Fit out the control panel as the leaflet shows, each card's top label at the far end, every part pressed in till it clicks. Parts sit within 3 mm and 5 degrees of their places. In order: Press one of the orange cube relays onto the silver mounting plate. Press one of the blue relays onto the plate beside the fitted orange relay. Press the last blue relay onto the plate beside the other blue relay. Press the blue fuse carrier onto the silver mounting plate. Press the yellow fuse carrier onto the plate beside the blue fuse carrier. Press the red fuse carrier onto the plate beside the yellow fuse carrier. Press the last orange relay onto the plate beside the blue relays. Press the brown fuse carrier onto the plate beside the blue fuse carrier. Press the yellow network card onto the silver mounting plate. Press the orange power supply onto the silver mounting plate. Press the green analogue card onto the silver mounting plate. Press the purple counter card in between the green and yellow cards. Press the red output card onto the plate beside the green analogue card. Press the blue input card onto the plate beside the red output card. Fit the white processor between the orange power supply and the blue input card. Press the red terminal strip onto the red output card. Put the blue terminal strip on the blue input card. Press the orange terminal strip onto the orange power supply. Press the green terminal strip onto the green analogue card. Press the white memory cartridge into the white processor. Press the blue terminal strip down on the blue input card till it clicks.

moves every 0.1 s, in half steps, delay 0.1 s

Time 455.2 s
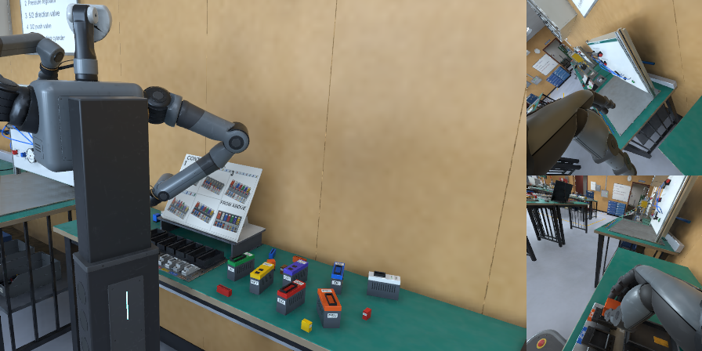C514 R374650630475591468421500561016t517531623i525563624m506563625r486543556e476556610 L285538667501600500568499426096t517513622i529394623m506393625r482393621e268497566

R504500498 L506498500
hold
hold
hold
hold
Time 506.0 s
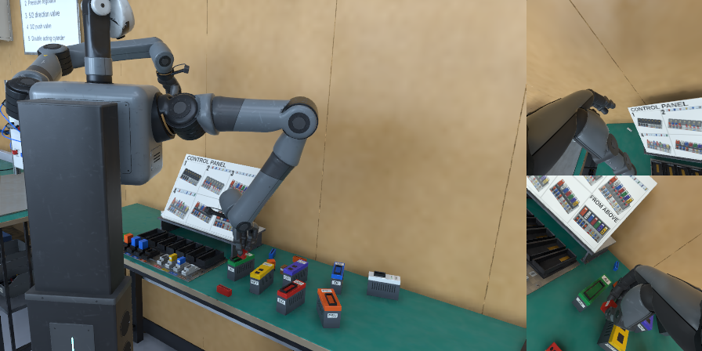C514 R485642568501600503538497592008t517533623i524558624m506556625r487542557e522526508 L412537655500600500497500400096t517513622i529394623m506393625r482393621e329497595

R384506551506434495500
R382504553506434495500
R382504553507436493500
R382504553507436493500e486578549
R382506553506434492500e485570569
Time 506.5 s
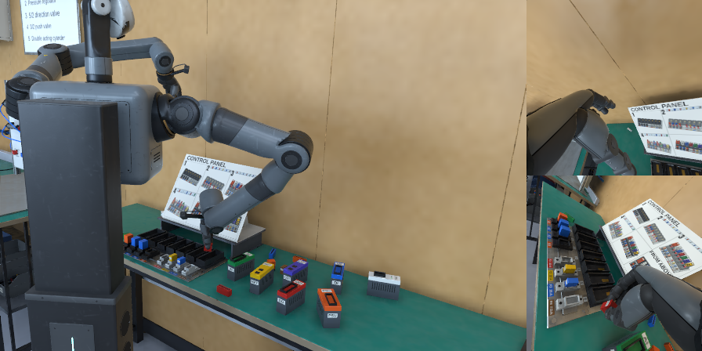C514 R454644582504599510480491597008t517533623i524558624m506556625r487542557e520548509 L412537655500600500497500400096t517513622i529394623m506393625r482393621e329497595

R385510553505434490500e480564584
R386514551503438492500e470560597
R392524546503442492500e464552602
R402534542502446490500
R427540533503460492500
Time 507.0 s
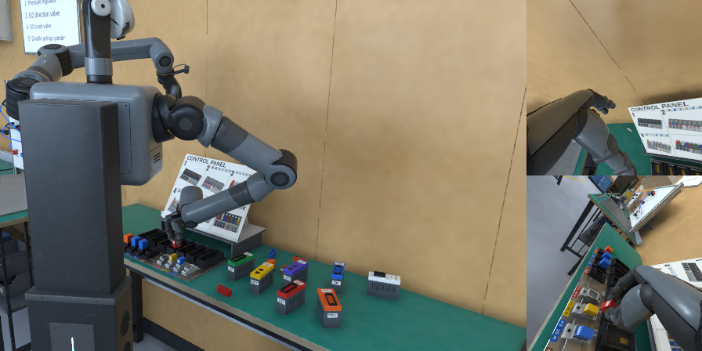C514 R425649595507598516430493571008t517533623i524558624m506556625r487542557e513565531 L412537655500600500497500400096t517513622i529394623m506393625r482393621e329497595

R451540521502472496500
R476532509500484497500
R490522504
hold
hold
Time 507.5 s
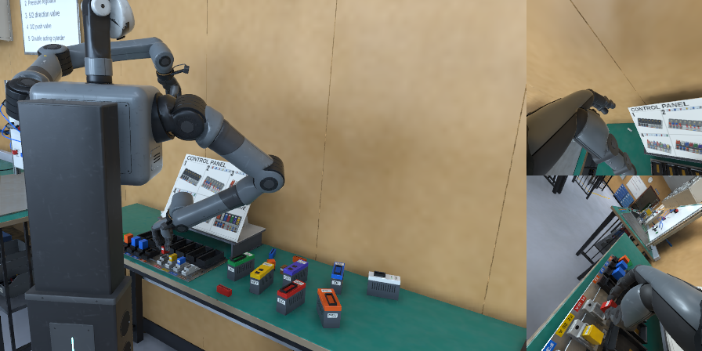C514 R415657599508598518418496557008t517533623i524558624m506556625r487542557e505572544 L412537655500600500497500400096t517513622i529394623m506393625r482393621e329497595

hold
R500500500
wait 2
R502508496503492500500
R499516493503484500500
R500518494
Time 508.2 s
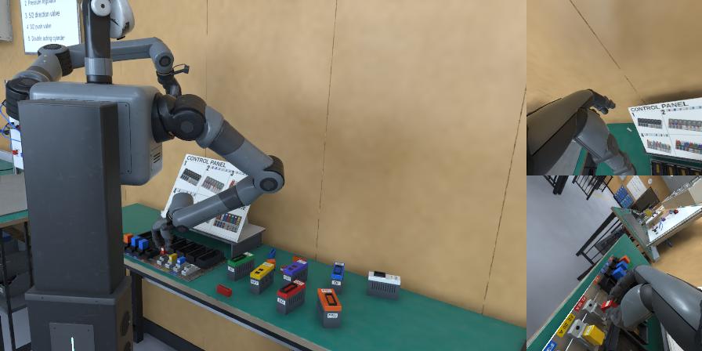C514 R415658599507598519417495555008t517533623i524558624m506556625r487542557e505572544 L412537655500600500497500400096t517513622i529394623m506393625r482393621e329497595

R499518499500496500500
R500526500
R501530499
R501528499
hold
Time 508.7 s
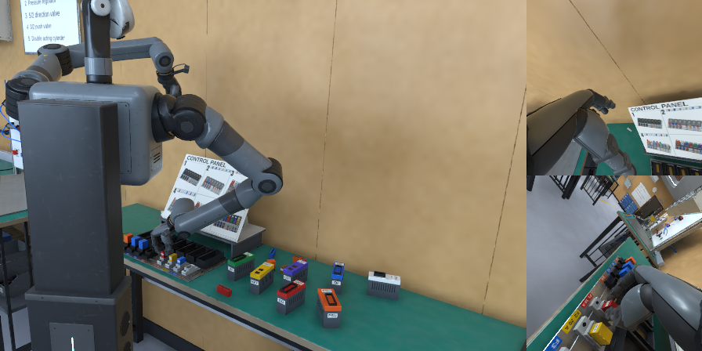C514 R415663599506598521414495551007t517533623i524558624m506556624r487542557e504575543 L412537654500600500497500400096t517513622i529394623m506393625r482393621e329497595

hold
R501504499
R501494499
R500494500
hold
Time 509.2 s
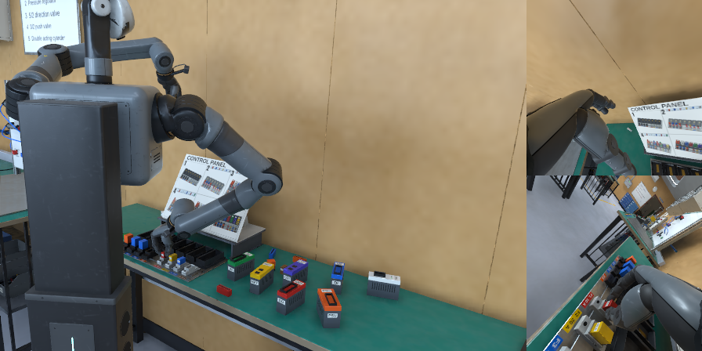C514 R415662599507598520414495551008t517533623i524558624m506556625r487542557e504574544 L412538655500600500497500400096t517513622i529394623m506393625r482393621e329497595

hold
hold
R499500499t503526490i499487495m500486493r500501500
R499506499t501509497i500495498m500495498
Rt500499500i500501500m500501500r500499500
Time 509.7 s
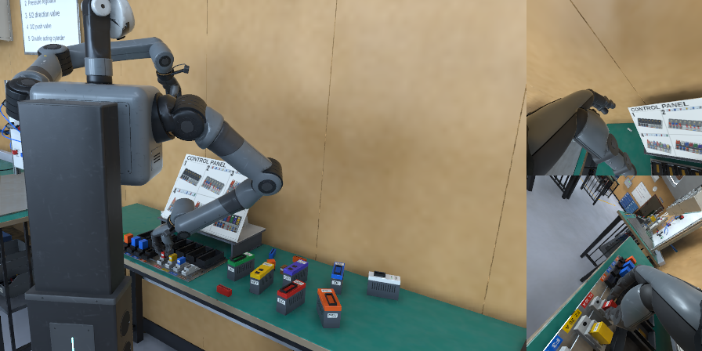C514 R415662599506598520414495551008t517533623i524558624m506556625r487542557e504574544 L412537655500600500497500400096t517513622i529394623m506393625r482393621e329497595

R501504499t500499500i500502500r500499500
R501498499t500499500i500502500m500502500
R501488499t500499500i500502500m500502500
R510468499500498500500t500495500i501505500m500507500r500500502
R523448498500496500500t500490500i501511500m500513499r500499505
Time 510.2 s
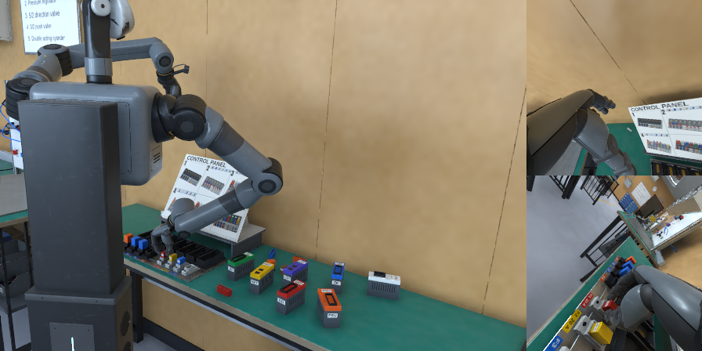C514 R415661599506598520414495551014t517530623i525561624m506559625r487542557e504574544 L412538655500600500497500400096t517513622i529394623m506393625r482393621e329497595

R545440496500492500500t500486500i501515500m500516500r500498506
R570440492499486499500t500489500i501513500m500513500r500499506
R595452493499480499500r500500505
R611466492499476499500
R621478491499476499500
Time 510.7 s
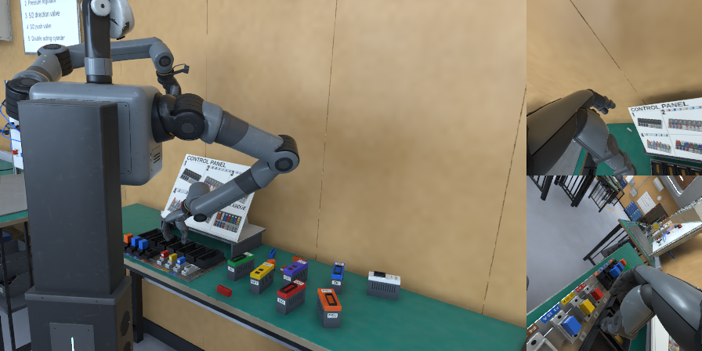C514 R430647597505598521409496541045t516516624i526578625m506578625r487540565e516554542 L412537655500600500497500400096t517513622i529394623m506393625r482393621e329497595

R622486490499476499500
R625492490499474499500
R626494491499474499500e505434490
R628494493499474499500
R626496491497474500500
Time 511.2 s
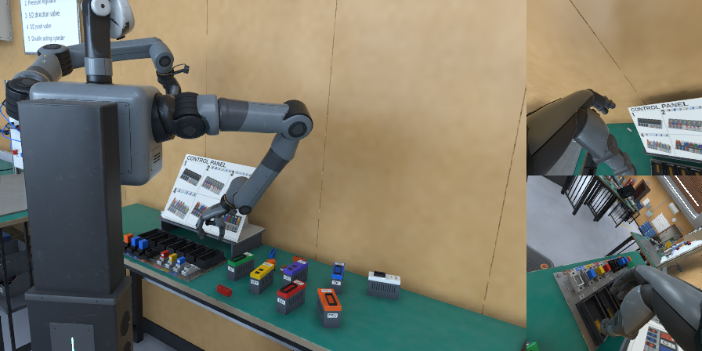C514 R462642595502598521402497519047t516515624i526579625m506578625r487540566e521530537 L412537655500600500497500400096t517513622i529394623m506393625r482393621e329497595

R626496497499474499500
R626498500499474499500
R623506503499474499500
R616518507500476497500
R600538508500480497500
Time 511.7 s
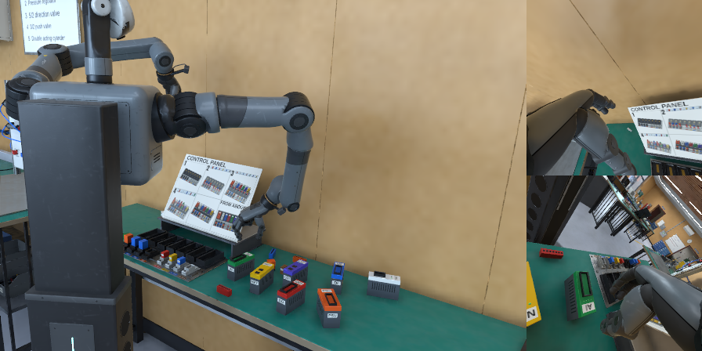C514 R495642594497598521400498495047t516515624i526579625m506578625r487540566e522526536 L412537655500600500497500400096t517513622i529394623m506393625r482393621e329497595

R578558507499484499500
R548566504499490499500
R524562502501494499500
R508544500e489536521
R501524499
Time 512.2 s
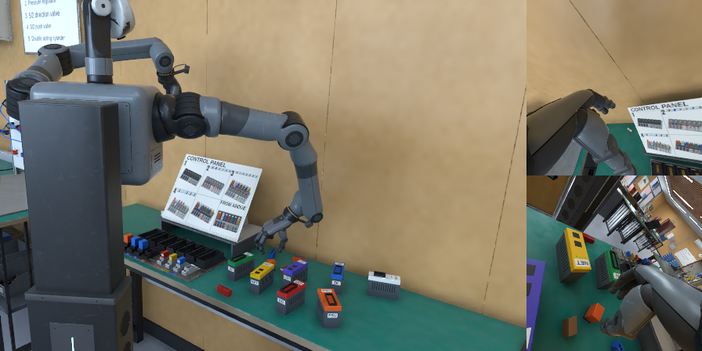C514 R513655596495598520402499482047t516515624i526579625m506578625r487540566e519541544 L412538655500600500497500400096t517513622i529394623m506393625r482393621e329497595

R500508500
hold
hold
hold
hold
R499506501499500499500t500506500i500495500m500495500
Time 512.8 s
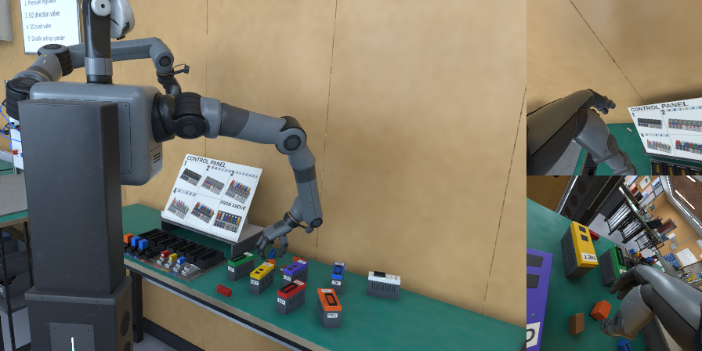C514 R514659596496598521402499482047t516515624i526579625m506578625r487540566e518543545 L412537655500600500497500400096t517513622i529394623m506393625r482393621e329497595

R499514501
R497522503i500495500m500495500
R499528501t500504500i500495500m500495500
R499526501501498499500t500504500i500495500m500495500
R500518500t500504500i500495500m500495500
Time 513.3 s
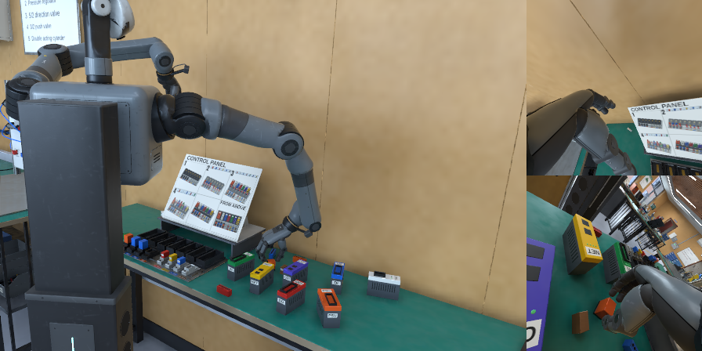C514 R513664596496598520402500481033t516522624i526571625m506571625r487540566e517547547 L412537655500600500497500400096t517513622i529394623m506393625r482393621e329497595

R500508500t500504500i500495500m500495500
Rt500504500i500495500m500495500
Rt500499500i500495500m500494500
Rt501507498i500498499m500497498
Rt502522494i499492497m500492496r500500498
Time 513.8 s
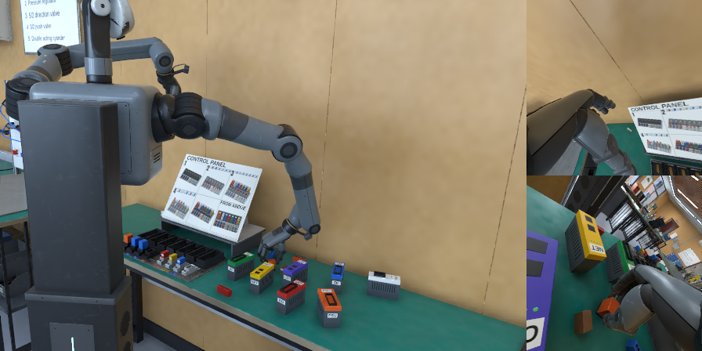C514 R513665596496598521402500481026t516523624i525565625m506565625r487540566e516549547 L412537655500600500497500400096t517513622i529394623m506393625r482393621e329497595

R500492500t504535487i499487495m500487493r500500497
R500482500t504535486i499484495m500484493
R497460500t504534486i499482494m500483492r500500497
R493436498r500500497
R482414498499496501500
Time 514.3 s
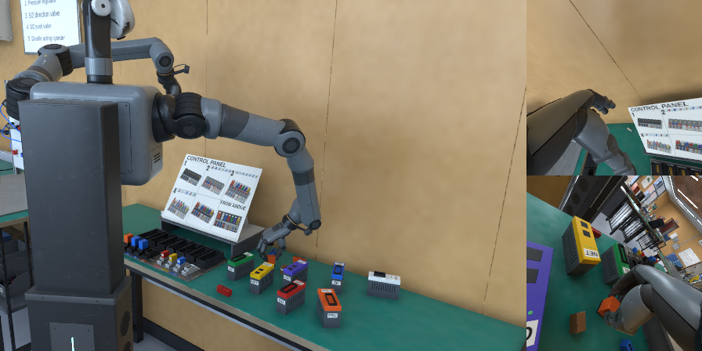C514 R513659596497598521402501481022t516527623i525566624m506565624r487540562e517545546 L412537655500600500497500400096t517513622i529394623m506393625r482393621e329497595

R466404496499494501500r500500497
R441416495497490500500
R415438494497484500500
R394468495499478501500r500501498
R381494499499476501500e492496527
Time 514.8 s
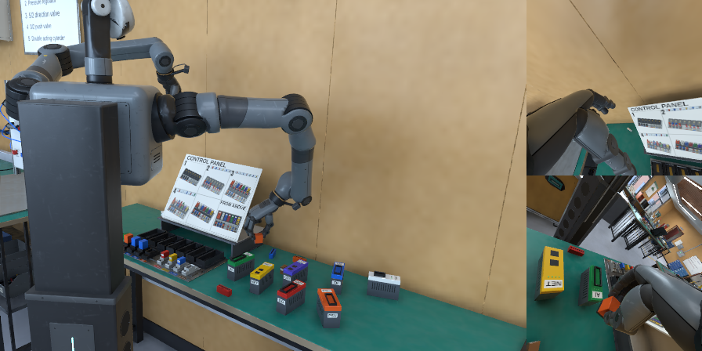C514 R498639595496598520404501471022t516527623i525566624m506565624r487540559e521527539 L412537655500600500497500400096t517513622i529394623m506393625r482393621e329497595

R375510504499476501500
R374514511499476501500r500501499
R375514516499476501500
R376514520499476501500
R378516521499476501500
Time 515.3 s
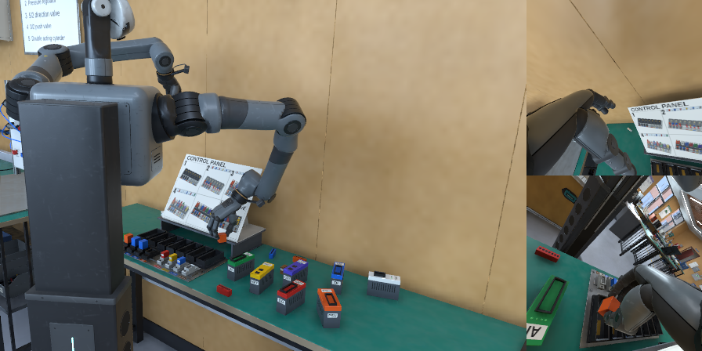C514 R464642597491598517413501451022t516527623i525566624m506565624r487542557e517530551 L412537655500600500497500400096t517513622i529394623m506393625r482393621e329497595

R377516524500476500500
R376516526500476500500e436532587
R377516527500476500500
R377514524501476501500
R377514524501476501500
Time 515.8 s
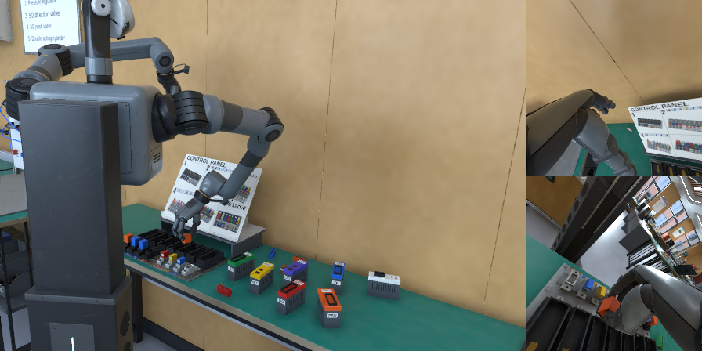C514 R431647604487598514426500432022t516527623i525566624m506565624r487542557e502540573 L412537655500600500497500400096t517513622i529394623m506393625r482393621e329497595

R383518524501478501500
R392522522501480501500
R415526517501484501500
R437526512501488501500
R464522506501492501500
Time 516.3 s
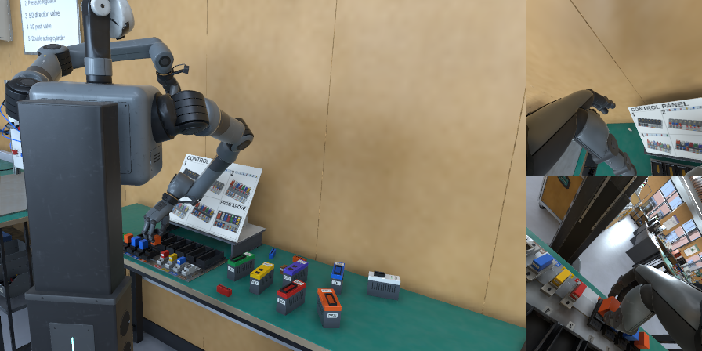C514 R401653610484598511441500419022t516527623i525566624m506565624r487542557e476552588 L411538655500600500497500400096t517513622i529394623m506393625r482393621e329497595

R483516502
hold
R500502500
hold
hold
hold
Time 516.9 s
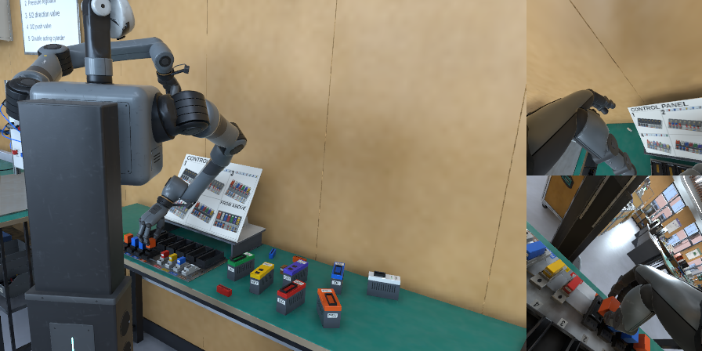C514 R399656610483598511442500418022t516527623i525566624m506565624r487542557e473554588 L412537655500600500497500400096t517513622i529394623m506393625r482393621e329497595

R501504501502496496500
R501510501502492493500
R501516501
R500520500499498499500
R500526500
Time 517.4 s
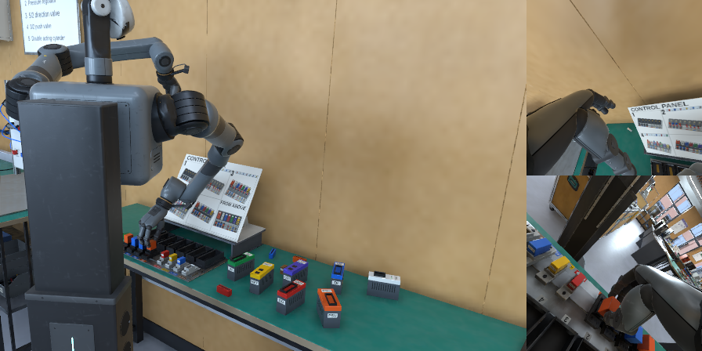C514 R399658611486598511445502416022t516527623i525566624m506565624r487542557e470555589 L412537655500600500497500400096t517513622i529394623m506393625r482393621e329497595

R501532501
R503528500
hold
hold
hold
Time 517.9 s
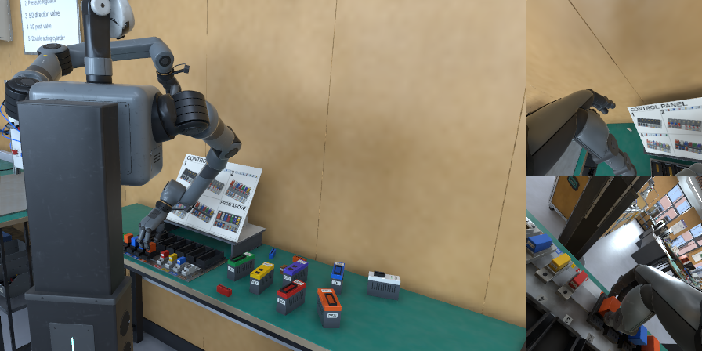C514 R399660611485598511445501416022t516527623i525565624m506565624r487542557e468557588 L412537654500600500497500400096t517513622i529394623m506393625r482393621e329497595

R501520501
hold
R501518501
R501506501
R503494503
R501494501
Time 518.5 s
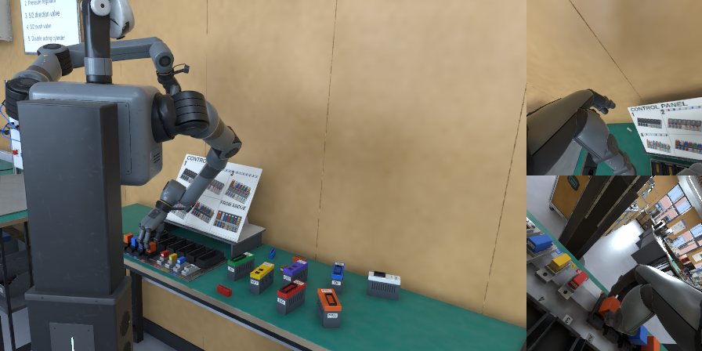C514 R399660610486598511445501416022t516527623i525565624m506565624r487542557e469557588 L412537655500600500497500400096t517513622i529394623m506393625r482393621e329497595

R501494501
hold
hold
R500500503t503526491i499487496m500487495r500501500
R500506503t501509498i500495499m500495499r500501500
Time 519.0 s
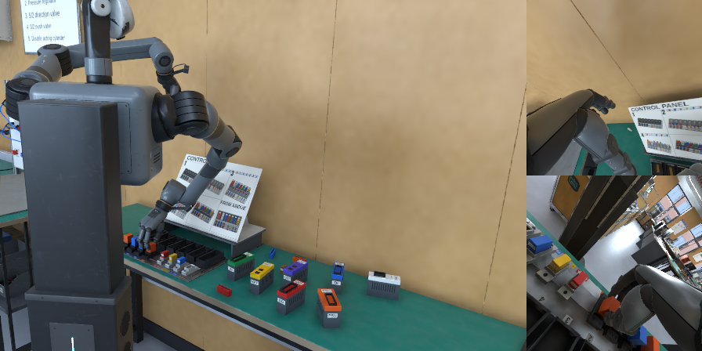C514 R399660611486598511445501416022t516527623i525565624m506565624r487542557e469557588 L412537655500600500497500400096t517513622i529394623m506393625r482393621e329497595

Rt500499500i500501500m500501500r500499500
R501502501t500499500i500501500m500501500r500499500
R501496501t500499500i500502500m500502500
R501486501t500498500i500502500m500502500
R506462500t500494500i501505500m500505500r500500502
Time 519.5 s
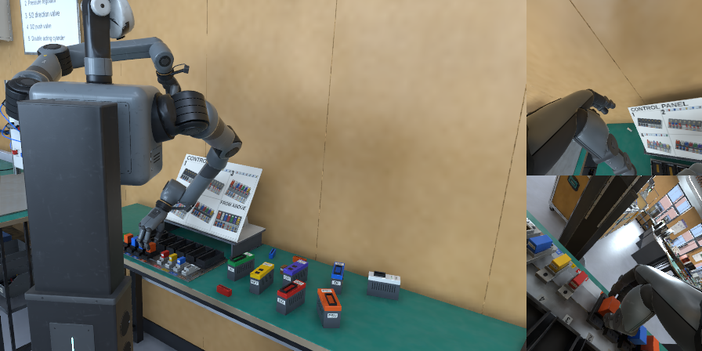C514 R399659611486598511445501416027t516525623i525569625m506568625r487542557e470556588 L412537655500600500497500400096t517513622i529394623m506393625r482393621e329497595

R513440499500504500500t500493500i501508500m500508500r500499505
R536434494497514500500t501495500i501506500m500506500r500499505
R563442488494524500500i500502500m500503500r500499506e577446483
R594464483493536501500r500499505e598454461
R618488480491544503500m500499500
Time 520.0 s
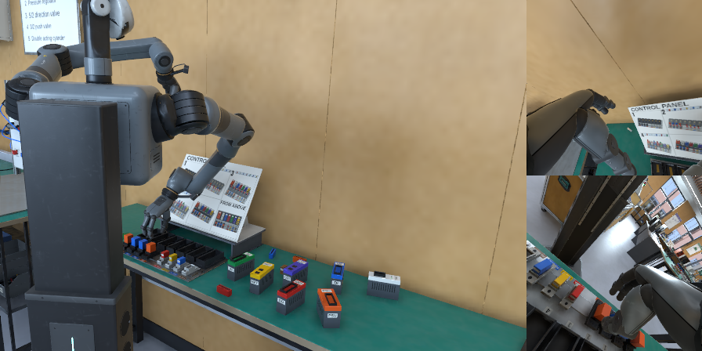C514 R407646610487599511437501422041t517518623i526576625m506576625r487541563e481545587 L411537655500600500497500400096t517513622i529394623m506393625r482393621e329497595

R630500477491548503500r500500502
R630504477491548503500
R627506477490548501500
R627508480492548500500
R627506480493548501500
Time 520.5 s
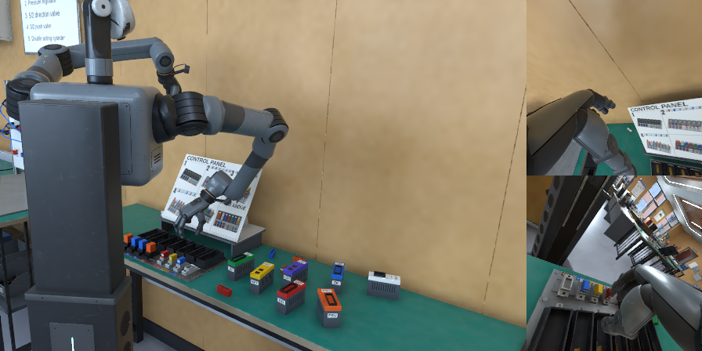C514 R444645604490599508408494460040t517518623i526575625m506575625r487540566e511538562 L412537655500600500497500400096t517513622i529394623m506393625r482393621e329497595

R627506480493548501500
R628506479493548498500
R628508479493548498500
R627506480494548500500
R628506482494550500500
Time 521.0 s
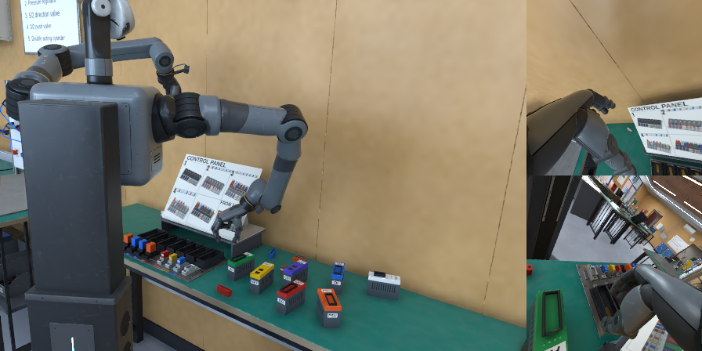C514 R475647599492600506400492500040t517518623i526575625m506575625r487540566e519534545 L412537655500600500497500400096t517513622i529394623m506393625r482393621e329498595

R628506482496550498500e511486459
R628508479494548497500e505484468
R624508480494546497500
R614512481497544497500
R591518486497534497500
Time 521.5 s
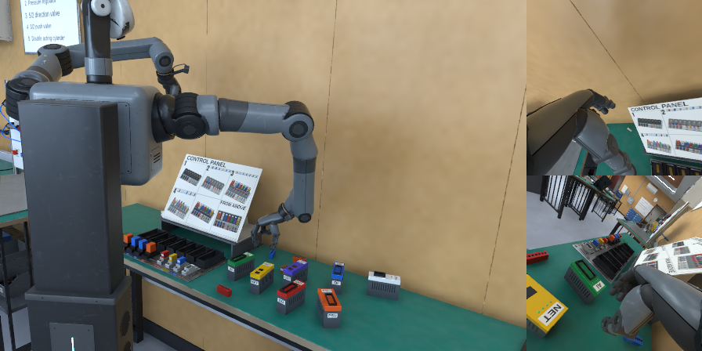C514 R510648593495600503411494544040t517518623i526575625m506575625r487540566e522531535 L412537655500600500497500400096t517513622i529394623m506393625r482393621e329497595

R563522491499524499500
R530522497499512499500
R510520499500504497500
R500512500
hold
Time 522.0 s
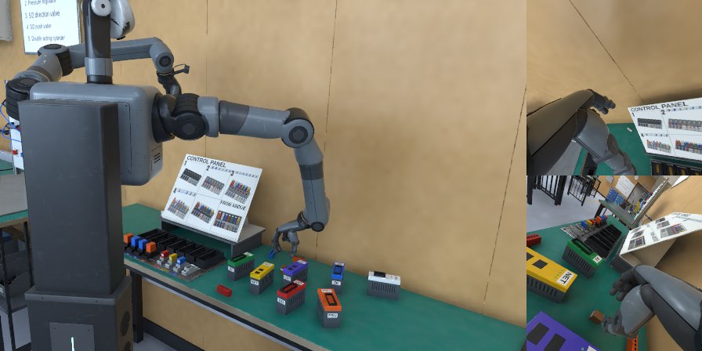C514 R525654591496600503421495561040t517518623i526575625m506575625r487540566e522536533 L412537655500600500497500400096t517513622i529394623m506393625r482393621e329497595

R499500499500500500500
hold
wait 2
R499506501t500504500i500495500m500495500
R500514500
R500528500t500504500i500495500m500495500
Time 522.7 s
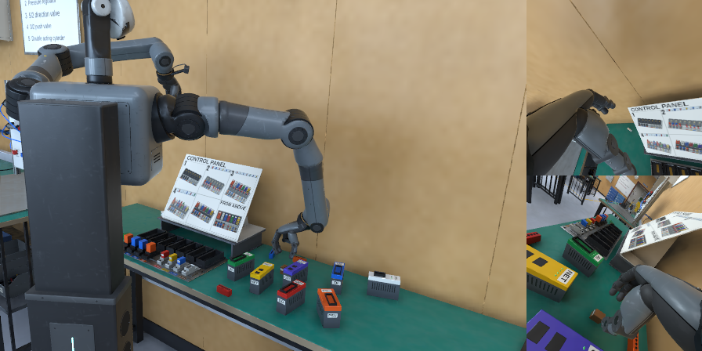C514 R525654591497600503421495561039t517519623i526574625m506574625r487540566e522537534 L412537655500600500497500400096t517513622i529394623m506393625r482393621e329497595

R500538500t500503500i500495500m500495500
R499544499t500503500i500495500m500495500
R500544500t500503500i500495500m500495500
R500532500499500499500t500503500i500495500m500495500
R500518500t500503500i500495500m500495500
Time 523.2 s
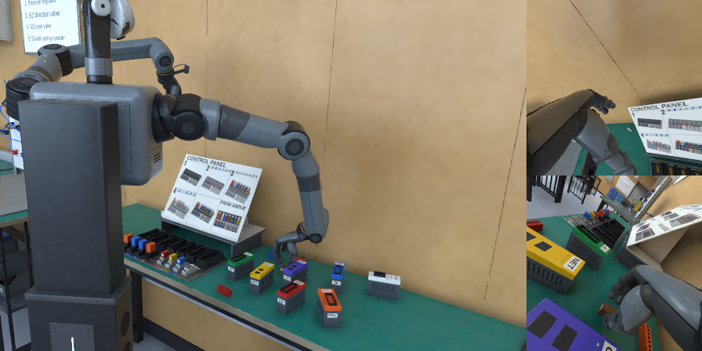C514 R525664591496600503421495561025t517524623i525566625m506565625r487540566e520546536 L412537655500600500497500400096t517513622i529394623m506393625r482393621e329497595

R500508500t500504500i500495500m500495500
R499504499500500500500t500504500i500495500m500495500
Rt500504500i500495500m500495500
Rt500504500i499495500m500495500
R500498500t500499500m500497500
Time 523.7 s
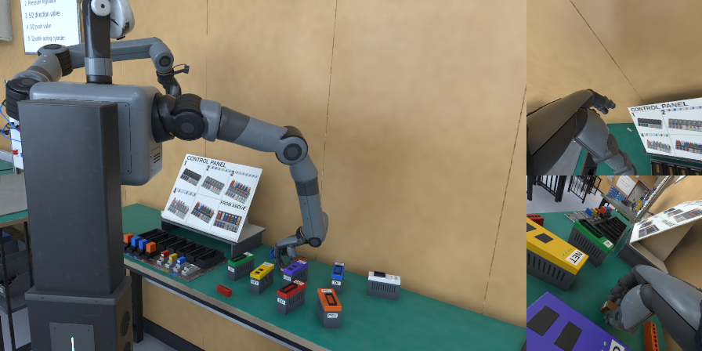C514 R525667591497600502421496561013t517529623i524558625m506558625r487540566e519549537 L412537655500600500497500400096t517513622i529394623m506393625r482393621e329497595

Rt501512497i500494498m500494497r500500499
Rt503526490i499488494m500489493r500500497
R500494500t504536484i499484492m500485491
R500482500t504534485r500500497
R497462500t504534485i499482492m500484491r500500497
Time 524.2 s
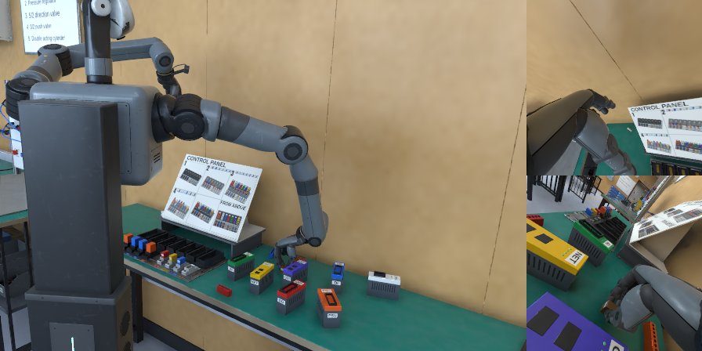C514 R525667591497600502421496561008t517531623i524556624m506555624r487540564e519548537 L412537655500600500497500400096t517513622i529394623m506393625r482393621e329497595

R492442500r500500497
R480422502r500500497
R463410504
R438418504r500501497
R414438504499498501500
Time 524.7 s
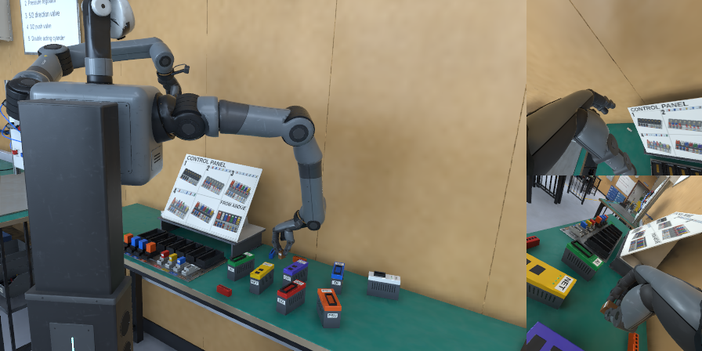C514 R521650591497600503421496561008t517532623i524556624m506555624r487540560e522532531 L412537655500600500497500400096t517513622i529394623m506393625r482393621e329497595

R395468505
R385492503501498501500r500501499
R381510499500498503500
R380518495
R377520489501498501500
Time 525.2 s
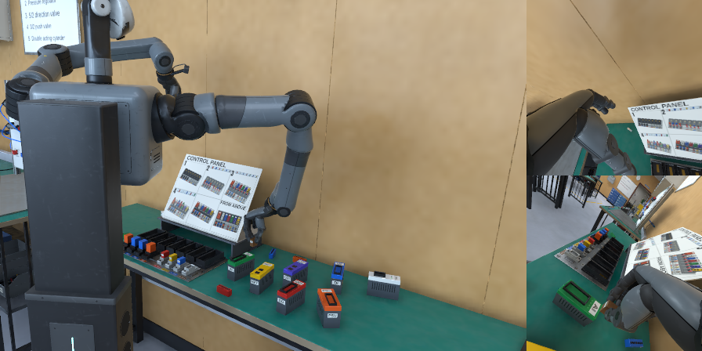C514 R490643592496600502420496560008t517532623i524556624m506555624r487542557e522526529 L412537655500600500497500400096t517513622i529394623m506393625r482393621e329497595

R379520482
R381520475500496500500
R382520471
R389520472
R400524475
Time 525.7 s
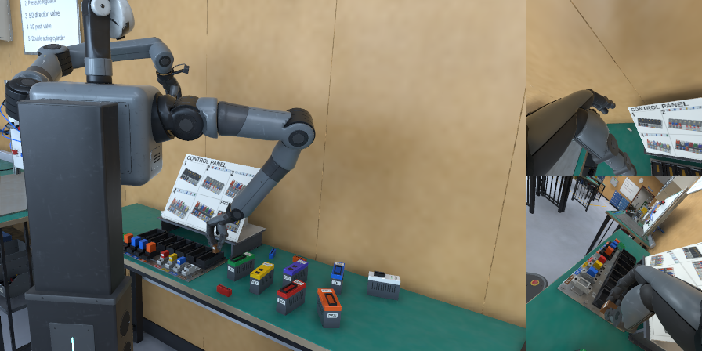C514 R461649587496600502419496558008t517532623i524556624m506555624r487542557e522538526 L412537655500600500497500400096t517513622i529394623m506393625r482393621e329497595

R421526480500498500500
R441528484
R466524490
R485516495
R496508498501500501500
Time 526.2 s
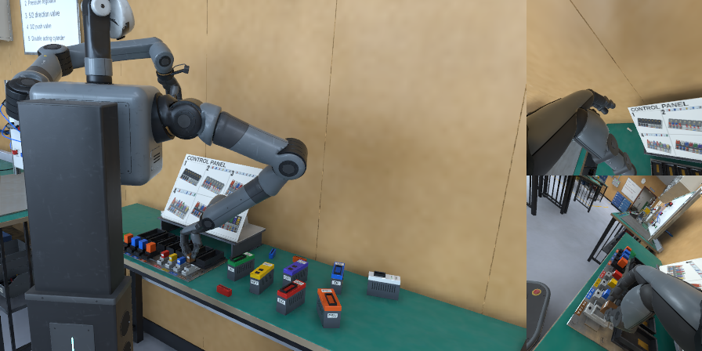C514 R442656582497600502418496558008t517532623i524556624m506555624r487542557e518556521 L412537655500600500497500400096t517513622i529394623m506393625r482393621e329497595

hold
hold
hold
hold
R499510499499494501500
R500518500496488501500
